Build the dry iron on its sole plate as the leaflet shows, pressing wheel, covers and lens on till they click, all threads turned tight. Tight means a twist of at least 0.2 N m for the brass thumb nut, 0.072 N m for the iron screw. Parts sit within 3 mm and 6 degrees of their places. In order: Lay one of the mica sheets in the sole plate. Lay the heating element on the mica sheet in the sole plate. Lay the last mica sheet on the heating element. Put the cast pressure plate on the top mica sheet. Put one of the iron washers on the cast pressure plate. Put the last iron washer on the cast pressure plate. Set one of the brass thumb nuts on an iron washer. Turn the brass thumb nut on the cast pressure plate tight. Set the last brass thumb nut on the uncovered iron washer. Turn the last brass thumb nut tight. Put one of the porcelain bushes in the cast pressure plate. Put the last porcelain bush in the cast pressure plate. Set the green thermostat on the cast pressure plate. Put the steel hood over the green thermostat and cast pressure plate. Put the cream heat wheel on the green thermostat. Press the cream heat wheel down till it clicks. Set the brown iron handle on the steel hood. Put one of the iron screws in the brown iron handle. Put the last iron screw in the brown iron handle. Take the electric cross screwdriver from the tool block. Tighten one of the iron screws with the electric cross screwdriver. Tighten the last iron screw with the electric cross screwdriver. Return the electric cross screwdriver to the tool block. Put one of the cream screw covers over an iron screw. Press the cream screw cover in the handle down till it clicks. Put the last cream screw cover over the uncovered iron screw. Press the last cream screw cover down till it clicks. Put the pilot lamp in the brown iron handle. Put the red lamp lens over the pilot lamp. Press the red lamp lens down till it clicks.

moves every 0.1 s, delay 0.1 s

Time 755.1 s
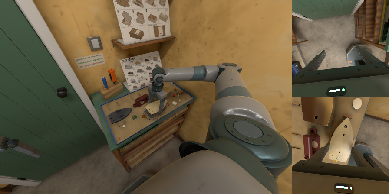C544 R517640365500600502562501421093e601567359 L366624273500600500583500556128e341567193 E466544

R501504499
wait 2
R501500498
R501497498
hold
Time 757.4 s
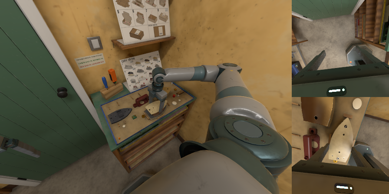C544 R517640365500600502562501421093e601567359 L366624274500600500583500556128e341567193 E466544

hold
hold
R500500499
R499497498
hold
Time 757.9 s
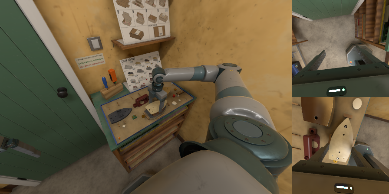C544 R517640366500600502562501421093e601568359 L366624274500600500583500556128e341567193 E466544

R499499498
R500501498
R501502499
R501503499
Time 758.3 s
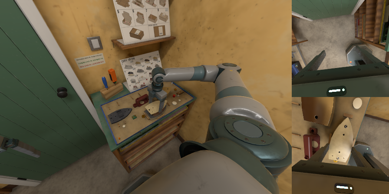C544 R516640365500600502562501421093e601568359 L366624273500600500583500556128e341567193 E466544

R501504499
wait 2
R502502499
R502499499
R503497499
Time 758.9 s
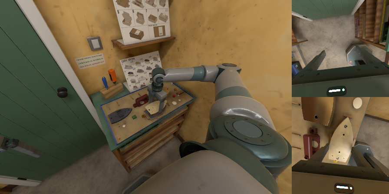C544 R516640365500600502562501421093e601568359 L366624274500600500583500556128e341567193 E466544

R503496499
R502497499
R501500499
R501502499
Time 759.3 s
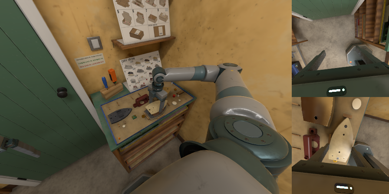C544 R517639365500600502562501421093e601567359 L366624273500600500583500556128e341567193 E466544

R500503499
R500503499
R500504499
hold
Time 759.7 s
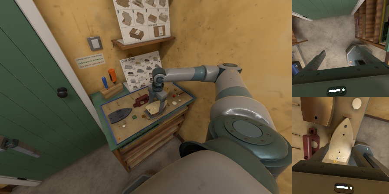C544 R517640365500600502562501421093e601568359 L366624274500600500583500556128e341567193 E466544

hold
R500502499
R499499499e498497502
R499497499
R498496499
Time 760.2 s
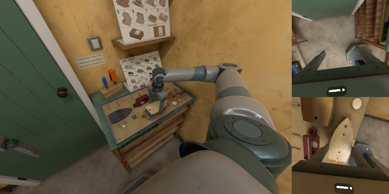C544 R517640365500600502562501421093e601568359 L366624274500600500583500556128e341567193 E466544

R499497499
R500500498
R501502499
R501503499
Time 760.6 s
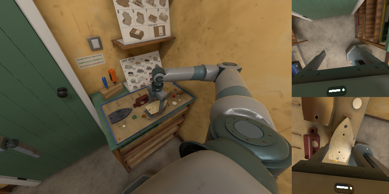C544 R516639365500600502562501421093e601567359 L366624273500600500583500556128e341567193 E466544

R500503499
R500504499
hold
hold
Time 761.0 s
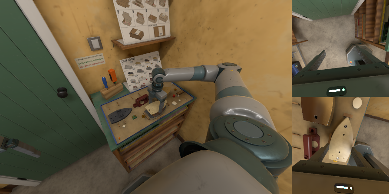C544 R516640365500600502562501421093e601567359 L366624274500600500583500556128e341567193 E466544

R501502500
R502499500
R502497500
R503496501
R502497500
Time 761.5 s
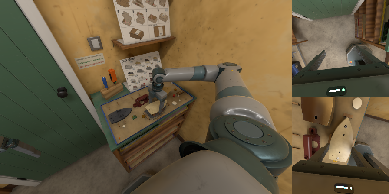C544 R517640365500600501562501421093e601567359 L366624274500600500583500556128e341567193 E466544

R501500499
R501502499
R500503499
R500503500
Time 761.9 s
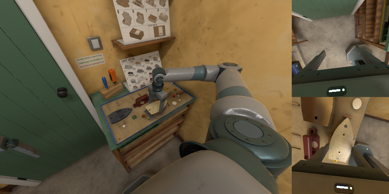C544 R517640365500600502562501421093e601567359 L366624273500600500583500556128e341567193 E466544

R500504499
hold
hold
R500500499
R500497498
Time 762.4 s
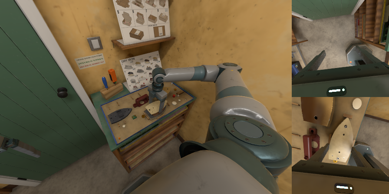C544 R517640365500600502562501421093e601567359 L366624274500600500583500556128e341567193 E466544

hold
R500499498
R501501498
R501502498
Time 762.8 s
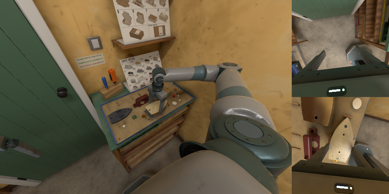C544 R517640365500600502562501421093e601567359 L366624273500600500583500556128e341567193 E466544

R501503499
R501504499
hold
hold
R500502500
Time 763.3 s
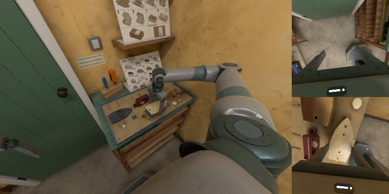C544 R517640365500600502562501421093e601567359 L366624274500600500583500556128e341567193 E466544

R500499500
R500497501
R500496501
R500497500
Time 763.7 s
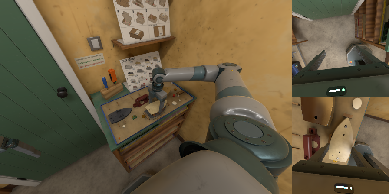C544 R517640365501600501562501421093e601567359 L366624274500600500583500556128e341567193 E466544

R500500499
R500502499
R500503499
R500503500
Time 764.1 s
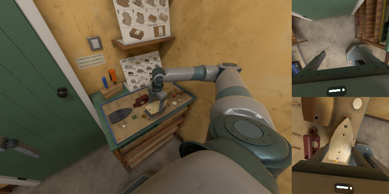C544 R517640365500600502562501421093e601567359 L366624273500600500583500556128e341567193 E466544

R500504499
hold
hold
R501501498
R501498497
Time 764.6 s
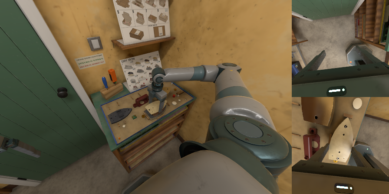C544 R516640366500600502562501421093e601567359 L366624274500600500583500556128e341567193 E466544

hold
R501499497
R501500498
R501502499
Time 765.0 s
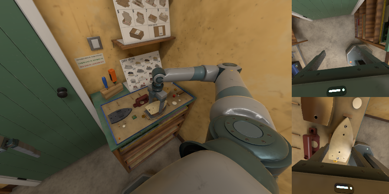C544 R517640365500600502562501421093e601567359 L366624273500600500583500556128e341567193 E466544

R501503499
R501504499
hold
hold
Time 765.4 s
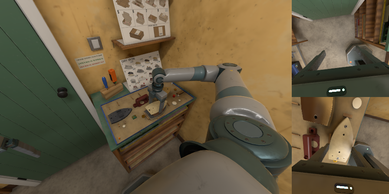C544 R517640365500600502562501421093e601567359 L366624274500600500583500556128e341567193 E466544

R501500499
R501497499
hold
R501496499
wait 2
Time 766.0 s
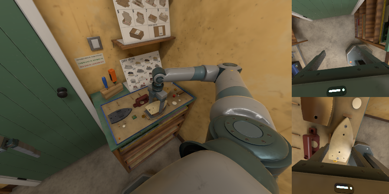C544 R517639365500600501562501421093e601567359 L366624273500600500583500556128e341567193 E466544

hold
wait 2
R500499499501500500500
R500500499
R500502499
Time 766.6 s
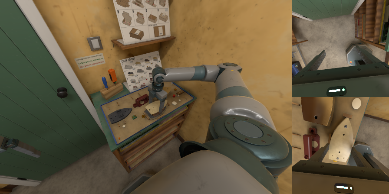C544 R517639365500600502562501421093e601567359 L366624273500600500583500556128e341567193 E466544

R501503499
R501504499
R501503499
R500503499
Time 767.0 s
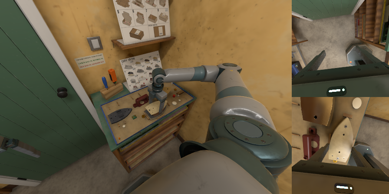C544 R517640365500600502562502421093e601567359 L366624273500600500583500556128e341567193 E466544

hold
hold
hold
R501506499
R501514499
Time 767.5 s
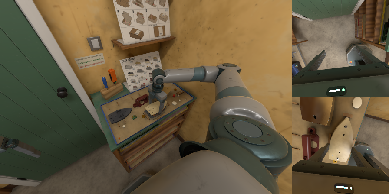C544 R517641365501600502562501421093e601568359 L366624273500600500583500556128e341567193 E466544

R501520499
R500521500
R500518500
R500514499500500500510
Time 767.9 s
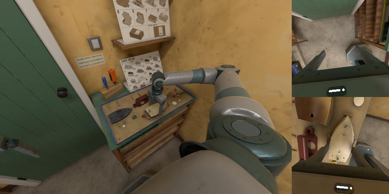C544 R517647365501600502562501421093e601570359 L366624273500600500583500556128e341567193 E466544

R500508499500500500509
hold
hold
hold
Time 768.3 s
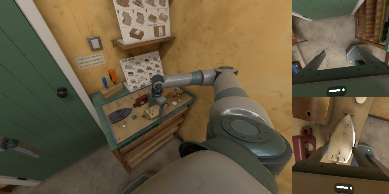C544 R517651365501600502562501421102e600572359 L366624273500600500583500556128e341567193 E466544

R501499499
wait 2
R501487499
R499474499500500500481
R489463498e490487508
R475461496500501500500e476489515
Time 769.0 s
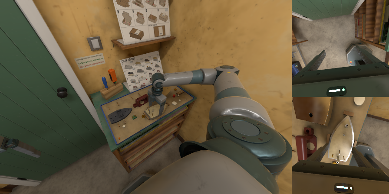C544 R517646365501600502562501421085e601571358 L366624273500600500583500556128e341567193 E466544

R454471494500502500500e453497524
R437484492499503500500e433504529
R425494491
R420498490499503500500
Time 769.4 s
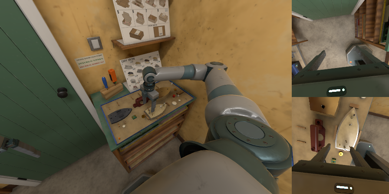C544 R501637363501600502560501420083e589569365 L366624274500600500583500556128e341567193 E466544

R419498489
R419499488500503501500
R421499489500503501500
R425500490500503501500
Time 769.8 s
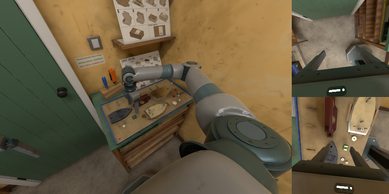C544 R474637360501600501557500418083e561571372 L366624273500600500583500556128e341567193 E466544

R438504492
R454509494500502501500
R475514496
R489515498
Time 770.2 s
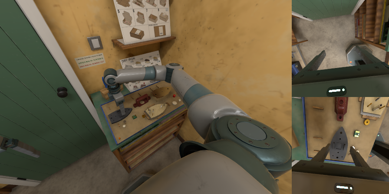C544 R455639357501600500555499416083e539574373 L366624273500600500583500556128e342567193 E466544

hold
hold
R501501500
hold
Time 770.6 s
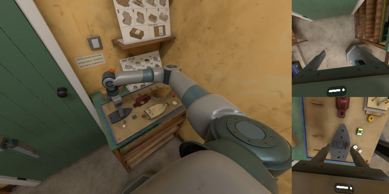C544 R452642357500600500555500416083e536576372 L366624273500600500583500556128e341567193 E466544

hold
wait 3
R502499500
R503499500
hold
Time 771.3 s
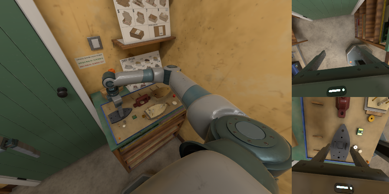C544 R453642357500600500555500416083e536577372 L366624273500600500583500556128e341567193 E466544

hold
hold
R501508499500500500492
R502516500
R502520499e501508498
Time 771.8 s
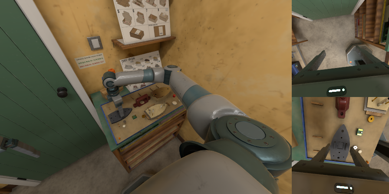C544 R453642357500600500555500416075e537577372 L366624273500600500583500556128e341567193 E466544

R502518500
R501511500
R501506500500500501475
hold
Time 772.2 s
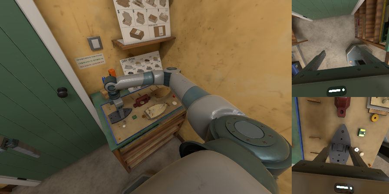C544 R453649357501600500555500416075e537580371 L366624273500600500583500556128e341567193 E466544

R501500499
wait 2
R501486499
R502471499
R505450501
